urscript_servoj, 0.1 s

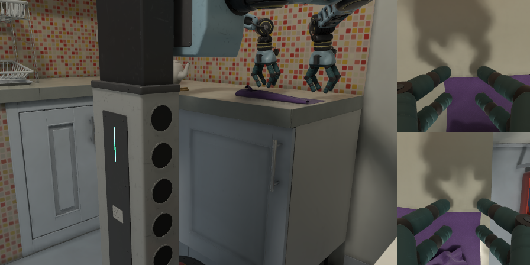R joints 96 18 -109 64 -85 71 -44, 614 -110 679, 17 0 -98, 0 -100 0, 29, tips 18 -23 131, 19 23 131, -19 22 131, -19 -23 131. L joints 103 19 -120 66 -75 65 -47, 615 131 680, 17 0 -99, 0 -100 0, 29, tips 19 23 131, 19 -22 131, -19 -22 131, -19 22 131. Torso joints 633. Base. Camera -546 -672 784, 68 70 -22, 72 -69 1
servoj([1.6808, 0.3187, -1.8947, 1.1243, -1.4766, 1.2312, -0.7742]) # right
rq_move(188) # right
set_thumb([0.018, -0.023, 0.131]) # right
set_index([0.019, 0.023, 0.131]) # right
set_middle([-0.019, 0.022, 0.131]) # right
set_ring([-0.019, -0.023, 0.131]) # right
servoj([1.7934, 0.3289, -2.0924, 1.1487, -1.3013, 1.1303, -0.8249]) # left
rq_move(190) # left
set_thumb([0.019, 0.023, 0.131]) # left
set_index([0.019, -0.022, 0.131]) # left
set_middle([-0.019, -0.022, 0.131]) # left
set_ring([-0.019, 0.022, 0.131]) # left
set_torso([0.633])
set_base([0.000, 0.000, 0.0000])

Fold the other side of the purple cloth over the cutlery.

servoj([1.6413, 0.2923, -1.9001, 1.0633, -1.4846, 1.2032, -0.8016]) # right
set_index([0.019, 0.022, 0.131]) # right
servoj([1.7443, 0.3011, -2.0959, 1.0830, -1.3123, 1.1028, -0.8486]) # left
set_thumb([0.019, 0.022, 0.131]) # left
